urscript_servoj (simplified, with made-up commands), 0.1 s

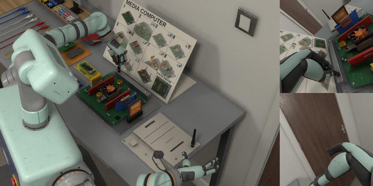R joints 1 13 -12 144 11 -72 111, 439 -176 257, 72 60 -34, 67 -74 11, 81, tips 13 -10 103, 18 89 104, 3 90 105. L joints 36 65 -27 51 133 -86 -55, 494 501 83, 0 0 -100, -55 84 0, 0, tips 14 -34 104, 19 -47 105, 3 -45 105. Torso joints 289. Base. Camera -85 -733 1306, 34 61 -72, 88 -48 1
right: servoj([0.0157, 0.2355, -0.2057, 2.5061, 0.1927, -1.2632, 1.9414])
right: rq_move(0)
right: set_thumb([0.013, -0.010, 0.103])
right: set_index([0.018, 0.089, 0.104])
right: set_middle([0.003, 0.090, 0.105])
left: servoj([0.6330, 1.1307, -0.4745, 0.8976, 2.3287, -1.4974, -0.9637])
left: rq_move(254)
left: set_thumb([0.014, -0.034, 0.104])
left: set_index([0.019, -0.047, 0.105])
left: set_middle([0.003, -0.045, 0.105])
set_torso([0.289])
set_base([0.000, 0.000, 0.0000])

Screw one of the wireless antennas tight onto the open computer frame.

right: servoj([0.0142, 0.2350, -0.2072, 2.5090, 0.1913, -1.2635, 1.9412])
left: servoj([0.7550, 1.0586, -0.4917, 0.6931, 2.3879, -1.7399, -1.1158])
left: rq_move(255)
left: set_thumb([0.014, -0.035, 0.104])
left: set_index([0.019, -0.046, 0.105])
left: set_middle([0.003, -0.044, 0.105])
set_base([0.000, 0.000, 0.0008])
